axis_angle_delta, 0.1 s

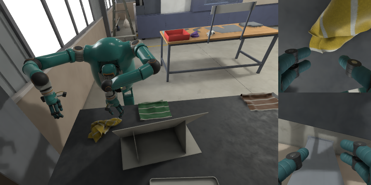R 512 -259 165, 3 1 -100, 95 30 3, 50, tips 0 -34 145, 12 33 146, -12 33 146. L 456 54 55, -1 2 -100, -36 -93 -2, 44, tips 0 31 145, 12 -30 146, -12 -30 146. Base. Camera 1106 248 720, -79 -3 -61, 3 100 -9

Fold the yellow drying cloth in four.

right gripper: 5.0; thumb: 0.0 0.0 0.0; index: 0.0 0.0 0.0; middle: 0.0 0.1 0.0
left position: 0.3 -0.1 -1.3; rotation: 0.53 -0.77 0.36 0.1; gripper: 4.4; thumb: 0.0 0.0 0.0; index: 0.0 -0.1 0.0; middle: 0.0 0.0 0.0
